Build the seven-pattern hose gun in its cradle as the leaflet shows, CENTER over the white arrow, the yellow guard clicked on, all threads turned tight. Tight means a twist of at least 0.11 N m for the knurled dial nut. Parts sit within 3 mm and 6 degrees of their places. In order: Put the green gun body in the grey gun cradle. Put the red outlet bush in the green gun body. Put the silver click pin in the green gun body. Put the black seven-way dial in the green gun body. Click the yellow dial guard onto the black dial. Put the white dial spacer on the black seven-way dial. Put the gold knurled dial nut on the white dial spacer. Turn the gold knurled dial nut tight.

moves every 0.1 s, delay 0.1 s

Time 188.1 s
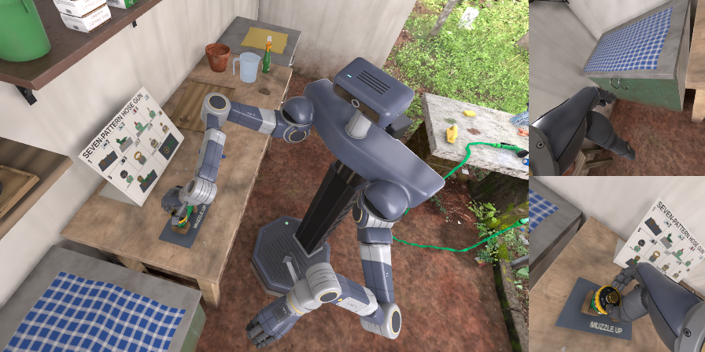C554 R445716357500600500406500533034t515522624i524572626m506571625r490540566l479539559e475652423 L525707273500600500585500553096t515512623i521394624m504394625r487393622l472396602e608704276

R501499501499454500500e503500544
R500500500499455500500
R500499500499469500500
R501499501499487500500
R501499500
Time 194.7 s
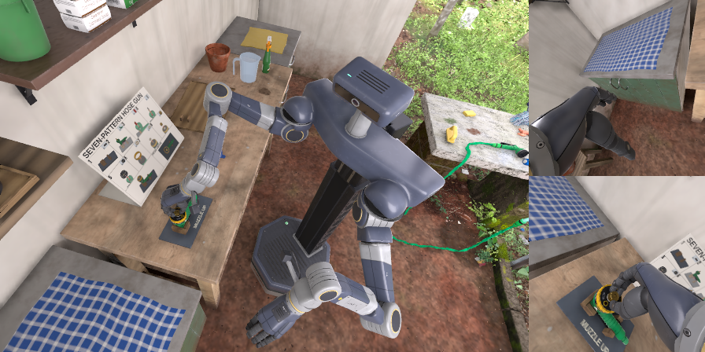C554 R445716356500600500400500496011t510532624i524558625m506559625r490541557l479540552e475651436 L525707273500600500585500553096t515512623i521394624m504394625r487393622l472396602e608704276

R501499502501534500500t511522493m500488495e499504464
R501499502501535500500
R502500502500532500500t513522492r500501500e502505469
R502501502500519500500i498492497m499486493
R501500502500507500500
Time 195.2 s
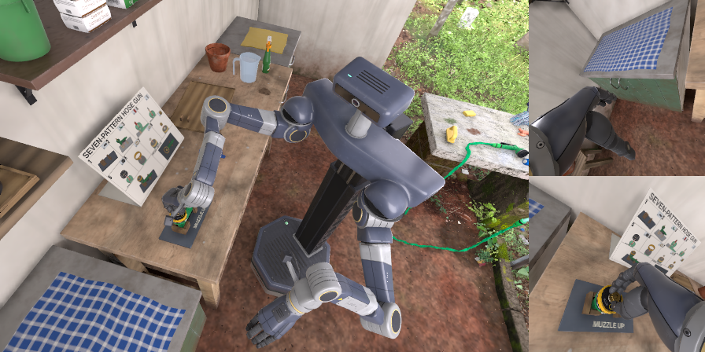C554 R445716356500600500418500557010t508533624i524556625m507560626r490543556l478541551e475652419 L525707273500600500585500553096t515512623i521394624m504394625r487393622l472396602e608704276

Rt515523492
hold
Rt513517495i498494498m499489495
Rt504506499i499498500m500496499
Rt500499500i500501500m500501500
Rt500498500i500502500m500502500
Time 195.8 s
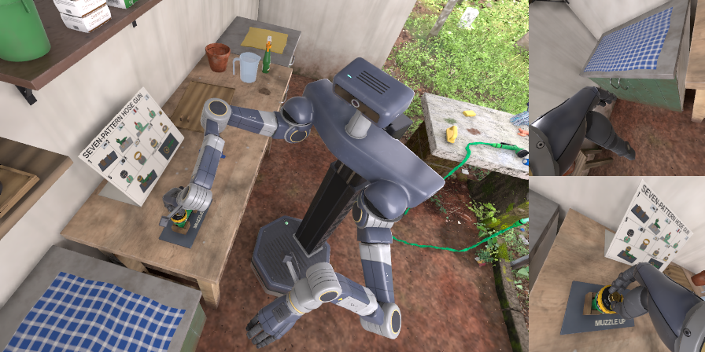C554 R445716356500600500421500561011t508532624i524556625m507561626r490543556l478541551e475653417 L525707273500600500585500553096t515512623i521394624m504394625r487393622l472396602e608704276

Rt501497500i500504500m500503500
Rt501497500i500505500m500504500
Rt504490500i501513500m500509500r500498503l500500503
Rt505492500i500512500m500507499r500497504l500499503
Rt505496500i499508500r500498506l501498506
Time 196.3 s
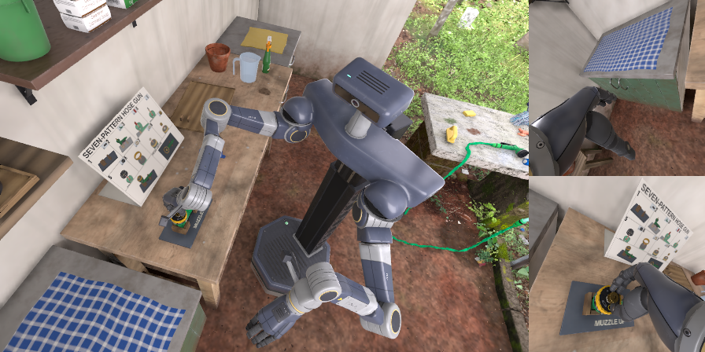C554 R445716357500600500421500562029t510524624i525567625m507569626r490542558l478541553e475653417 L525707273500600500585500553096t515512623i521394624m504394625r487393622l472396602e608704276

Rt503500500l500499503
Rt502501500l500500503
Rr500500502l500500502
Rr500500502
Rr500500502l500500502
Rr500500502
Rl501500501
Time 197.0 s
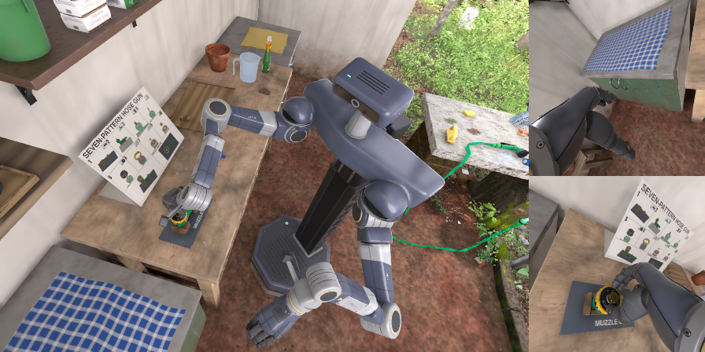C554 R445716357500600500421500562034t514522624i523571625m507572625r490540566l478540559e475653417 L525707273500600500585500553096t515512623i521394624m504394625r487393622l472396602e608704276

hold
R501498501
R501490501
R501481501
R501479502
R501482502
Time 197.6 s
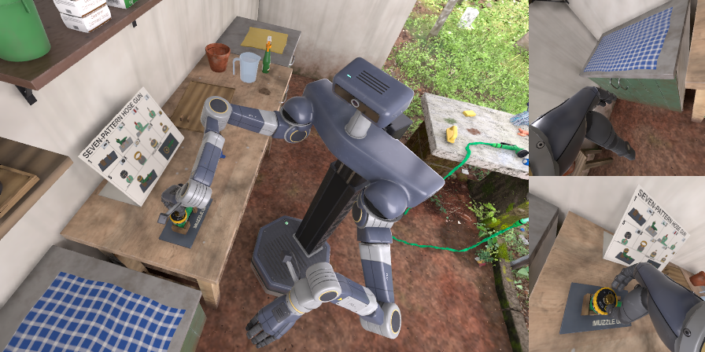C554 R445711357500600500421500562034t515522624i523571625m507572625r490540566l479540560e476651417 L525707273500600500585500553096t515512623i521394624m504394625r487393622l472396602e608704276

R500490501
R500497501
hold
hold
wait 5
R503496494500493500500
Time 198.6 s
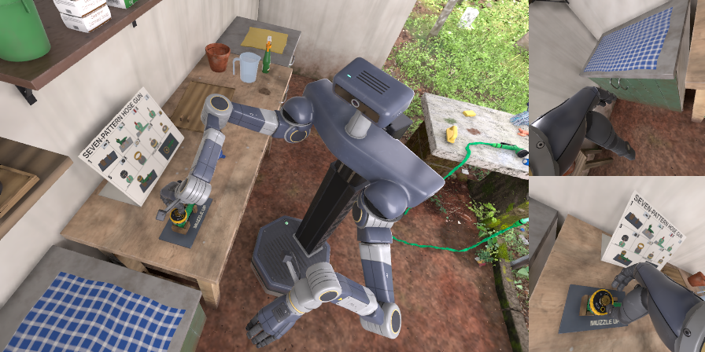C554 R445707357500600500421500562034t515522624i523571625m507572625r490540566l479540560e476649418 L525707273500600500585500553096t515512623i521394624m504394625r487393622l472396602e608704276

R504493486500486500500
R505491483500484500500e502494495
R505491483500484500500e502494496
R505491484500484500500e502495497
R505491484500484500500e502496498
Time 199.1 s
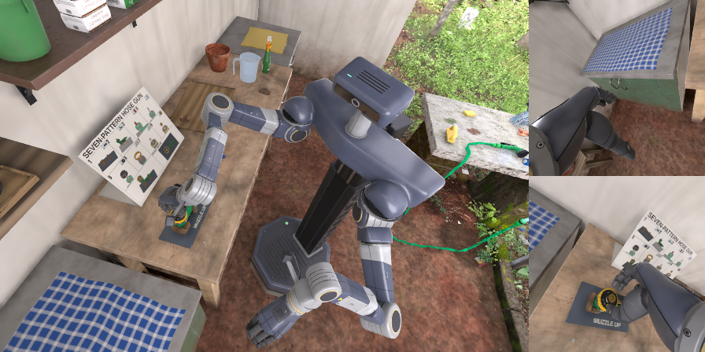C554 R447703349500600500408500539034t515522624i523571625m507572625r490540566l479540560e477646416 L525707273500600500585500553096t515512623i521394624m504394625r487393622l472396602e608704276

R505491483500483500500e501498498
R505491483499483500500e501498498
R504491484499484500500
R504491484499484500500
R505491483500484500500
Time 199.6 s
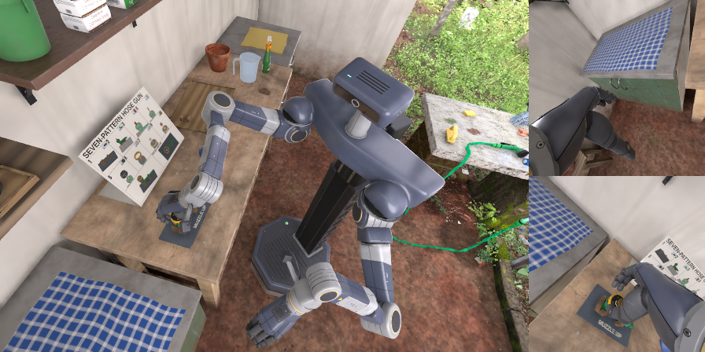C554 R449699340500600500401500512034t515522624i523571625m507572625r490540566l479540560e478645416 L525707273500600500585500553096t515512623i521394624m504394625r487393622l472396602e608704276

R505491484500484501500
R504492486499485501500
R504493488499487500500
R502496494e501498498
R501498499500498500500
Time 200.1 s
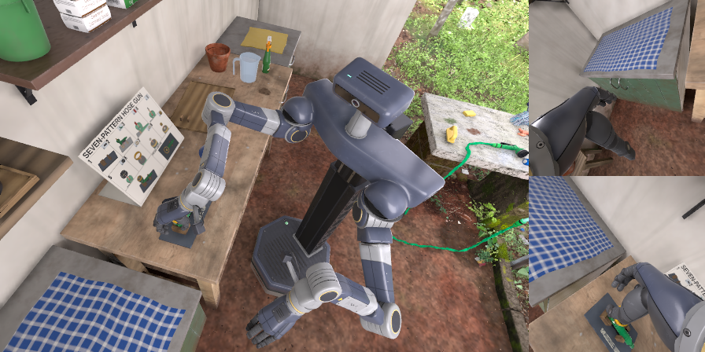C554 R452695331500600500402500482034t515522624i523571625m507572625r490540566l479540560e478645415 L525707273500600500585500553096t515512623i521394624m504394625r487393622l472396602e608704276

hold
hold
hold
hold
hold
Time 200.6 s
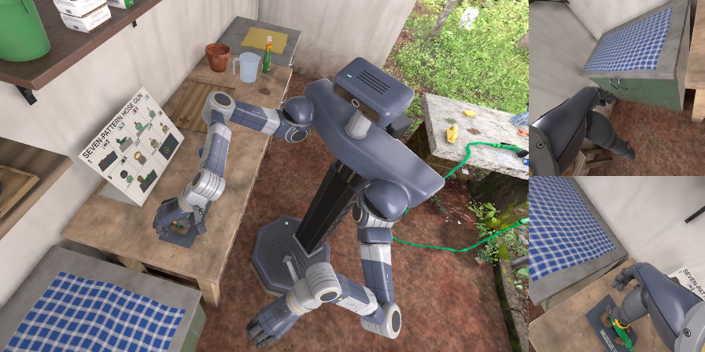C554 R452694330500600500402500481034t515522624i523571625m507572625r490540566l479540560e478644415 L525707273500600500585500553096t515512623i521394624m504394625r487393622l472396602e608704276

hold
hold
hold
hold
hold
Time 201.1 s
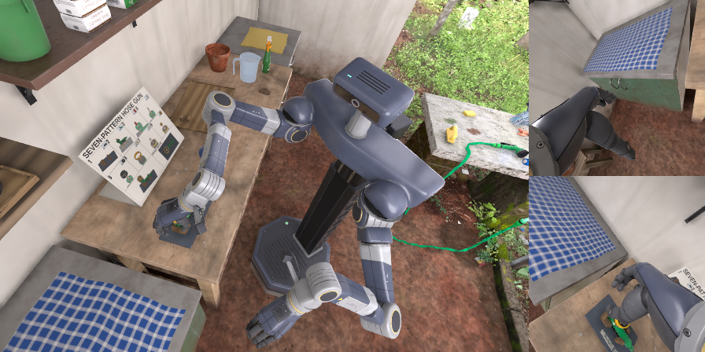C554 R452694330500600500402500481034t515522624i523571625m507572625r490540566l479540560e478644415 L525707273500600500585500553096t515512623i521394624m504394625r487393622l472396602e608704276

done
